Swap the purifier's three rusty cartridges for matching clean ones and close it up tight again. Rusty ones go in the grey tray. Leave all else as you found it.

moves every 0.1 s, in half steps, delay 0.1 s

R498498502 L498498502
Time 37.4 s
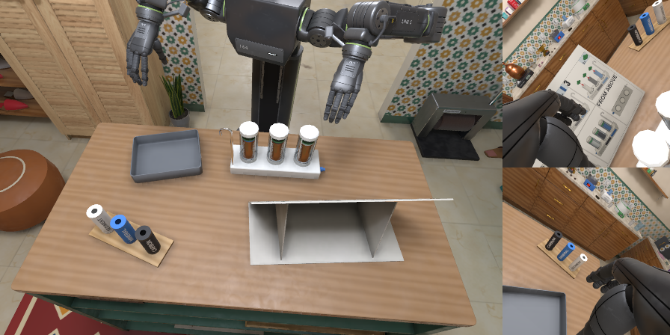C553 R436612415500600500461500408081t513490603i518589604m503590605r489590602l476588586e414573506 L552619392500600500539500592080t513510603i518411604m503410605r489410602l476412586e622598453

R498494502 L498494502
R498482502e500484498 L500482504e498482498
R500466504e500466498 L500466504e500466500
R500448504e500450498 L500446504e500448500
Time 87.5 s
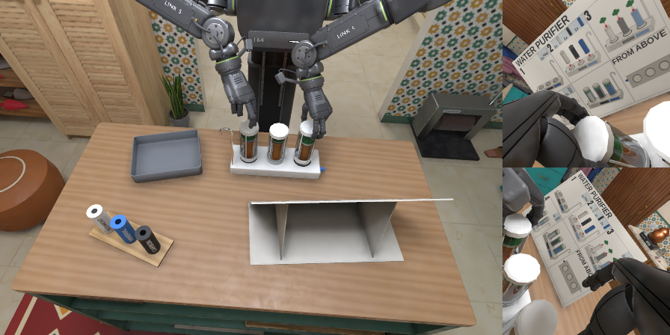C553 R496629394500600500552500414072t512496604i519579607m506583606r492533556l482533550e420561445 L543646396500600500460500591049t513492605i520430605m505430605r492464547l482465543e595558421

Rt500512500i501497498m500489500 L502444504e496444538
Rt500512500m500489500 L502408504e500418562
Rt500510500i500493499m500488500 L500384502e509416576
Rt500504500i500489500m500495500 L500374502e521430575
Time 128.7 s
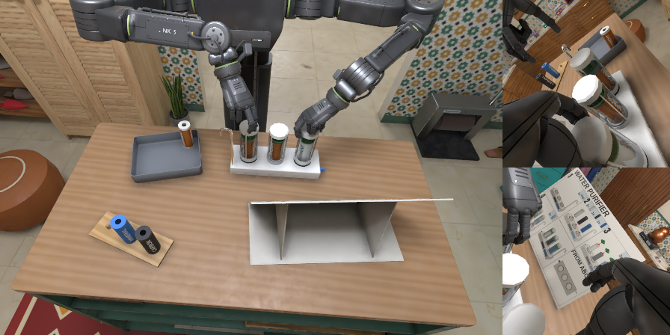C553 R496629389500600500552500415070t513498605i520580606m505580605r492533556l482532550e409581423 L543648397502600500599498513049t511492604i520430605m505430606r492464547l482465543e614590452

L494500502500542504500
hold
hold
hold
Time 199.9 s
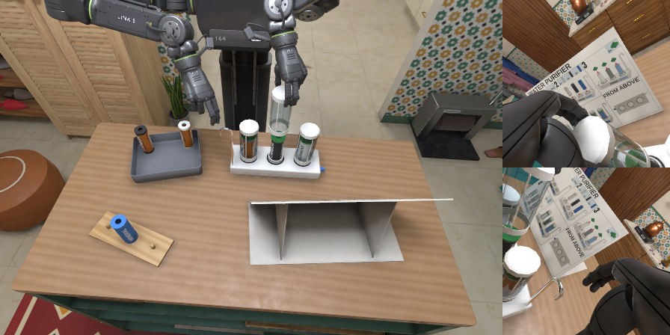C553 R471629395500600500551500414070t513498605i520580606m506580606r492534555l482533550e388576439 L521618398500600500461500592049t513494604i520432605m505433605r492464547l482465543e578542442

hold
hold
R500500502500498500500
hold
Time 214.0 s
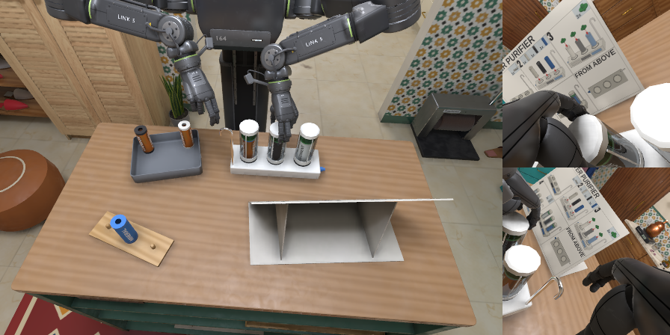C553 R471629395500600500552500415070t513498605i520580606m506580606r492534555l482533550e388576439 L521649398498600500456499590061t513498604i520424605m505423605r492467555l482468550e576566421

hold
L504498502500494498500
hold
hold
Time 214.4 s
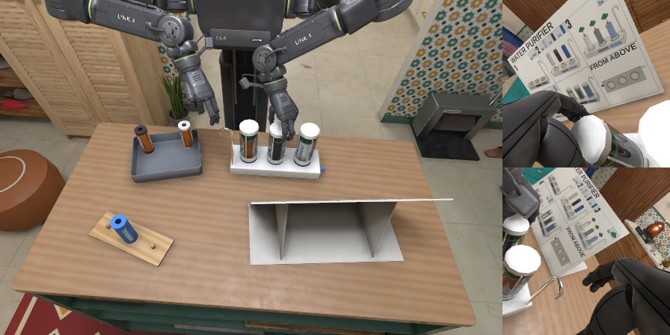C553 R472629395500600500552500415070t513498605i520580606m506580606r492534555l482533550e388576439 L521649398500600500448500585061t513498604i520424605m505423605r492467555l482468550e572564421

Lt500495500i500504500m500504500e492492503
Lt500494500i500505500m500505500
Lt500494500m500505500e486482505
Lt500495500i500505500m500505500e484480505
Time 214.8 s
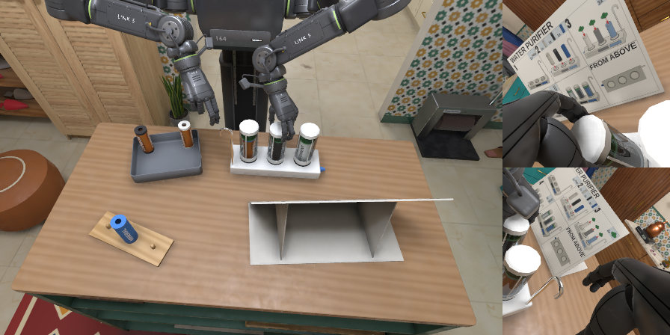C553 R471629395500600500552500415070t513498605i520580606m506580606r492534555l482533550e388576439 L521649398500600500448500585054t513493604i520427605m505427605r492467555l482468550e571562421

L500498502500502500500t500494500i500502500m500503500e482478505
L500498502500506500500t501482499i499508500m500508499r500499498l501499499e488480507
L500498504500528500500t502470495i499514499m500513497r500500497l501500498e509486511
L500500502500556500500t502467492i499516498m500515496
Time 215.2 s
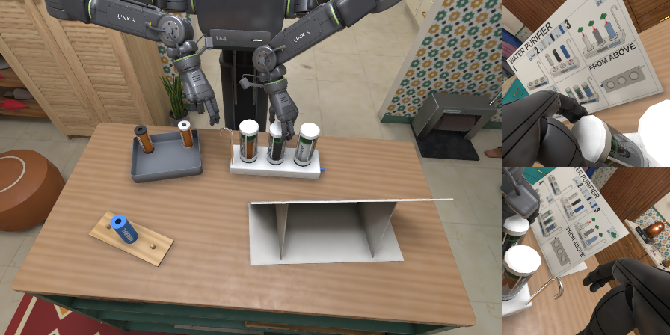C553 R471629395500600500552500415070t513498605i520580606m506580606r492534555l482533550e388576439 L521649398500600500452500588050t513491605i520428605m505428605r492466554l482467549e569559423

L500500502500590500500i499517498m500517496r500500498l500500498e582514531
L500500502500614500500t502468492r500500498l500500498e631554544
L500500502500630500500r500500498e658590558
L502500502500636502500r500500498l501499498e657610570
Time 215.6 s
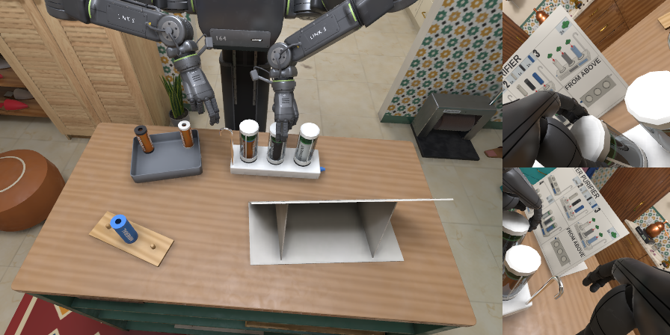C553 R472629396500600500552500415070t513498605i520580606m506580606r492534555l482533550e388576439 L521649398500600501507499600049t512491605i520429605m505428605r492467551l482467546e587565429

L502500502500636502500e627606570
L502500502500634502500t504468492r500500498l500499498e588578559
L500500502498626502500
L500500500498618504500e523538515
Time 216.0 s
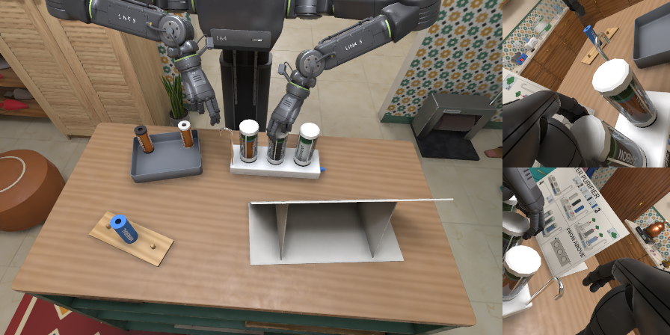C553 R472629395500600500552500415070t513498605i520580606m506580606r492534555l482533550e388576439 L521649398502600502574498567049t512491605i520429605m505428605r492467549l482466544e604578439

L500500500498616504500r500499499l500499499e506550494
L498500500500622504500
L498500502502630504500
L496500502504636504500t501468492i498517498r499499499
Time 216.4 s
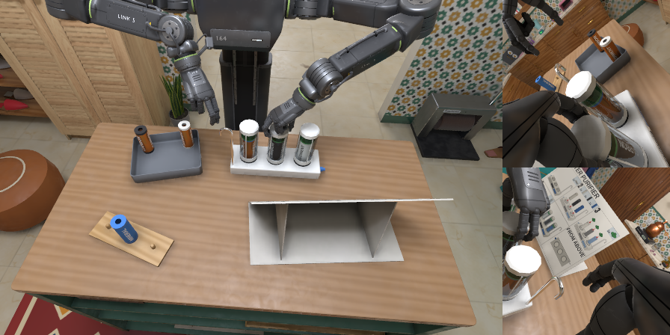C553 R471629396500600500552500415070t513498605i520580606m506580606r492534555l482533550e388576439 L522649398502600499600498505049t514491605i521429605m505429605r492466548l482465543e604586437

L496500502504640504500e433524428
L496500504504640502500
L494498504502636502500e405484424
L494498504502624500500e400460432
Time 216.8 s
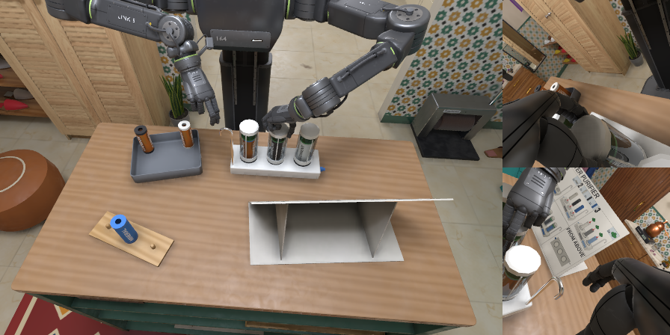C553 R472629395500600500552500415070t513498605i520580606m506580606r492534555l482533550e388577439 L522650398500600499575499433049t514491605i520429605m505429605r491465548l482465543e593589425

L496498504502598500500e409448448
L496498504502560498500
Lt499468492r500499499l500500499
hold
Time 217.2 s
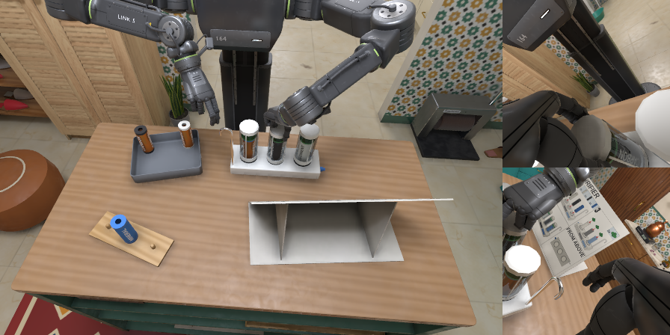C553 R471629395500600500552500415070t513498605i520580606m506580606r492534555l482533550e388576439 L522650398500600499540500408049t515491605i520429605m505429605r491465547l482465543e582582419

hold
hold
L496498504502498500500t499474495i499513499m500513498
L496498504502494500500t499490499i500505500m500505499
L496498504502482500500t500501500i500499500m500499500
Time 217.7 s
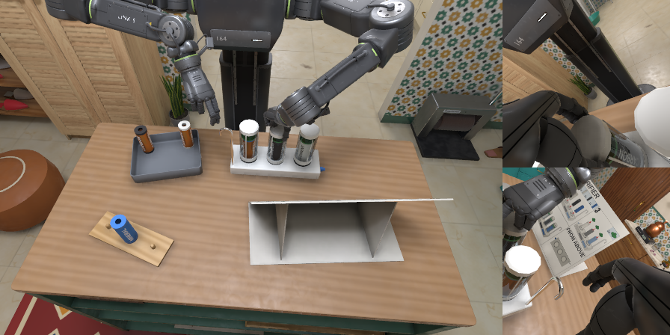C553 R472629395500600500552500415070t513498605i520580606m506580606r492534555l482533550e388576439 L522650398500600500539500408049t514491605i521429605m505429605r491464547l482465542e582582419

L496498504502466498500t500501500m500499500
L496498504500440498500t501501500i499498500m500498500e533492522
L498498504500418500500t501501500i499497500m500498500
L500498504500396500500t501504500i500495500m500495500r500500501l500500501e571504550
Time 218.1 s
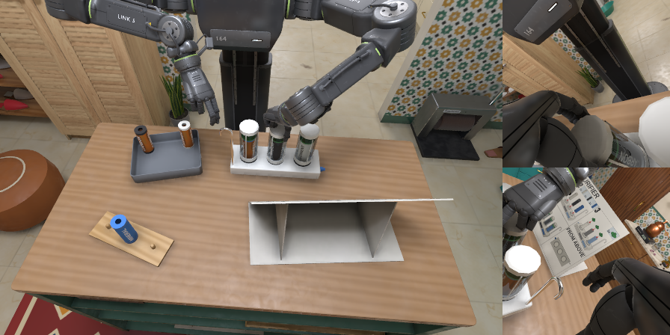C553 R471629395500600500552500415070t513498605i520580606m506580606r492534555l482533550e388576439 L521650398501600500559499419055t513495604i520427605m505427605r491464547l482465542e587581422

L502498504500382502500t500506500i500495500m500495500r500501503l501502502
L502498504500374502500i500498500m500498500l500501503e576506565
L500498504500372502500t499501500r500501506l500501505e568502566
L498498504500372502500t499498500i500501500r500500504l500501504e556508559
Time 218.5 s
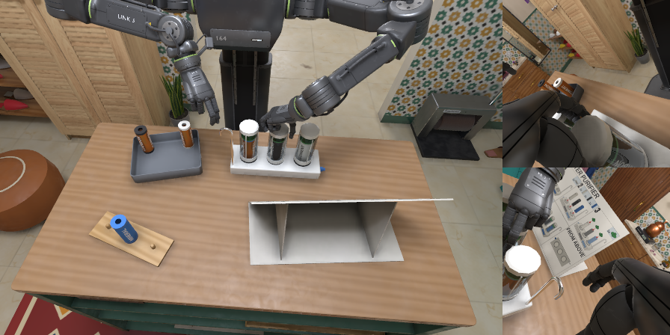C553 R472629396500600500552500415070t513498605i520580606m506580606r492534555l482533550e388576439 L522650398501600500596499472064t513500604i520423605m505423605r491465550l482466545e599582433

L496498504500374502500r500500503e549514551
L496496504498378502500r500500502l501501502e534524536
L496496504498380502500e523536521
L496496502498378502500
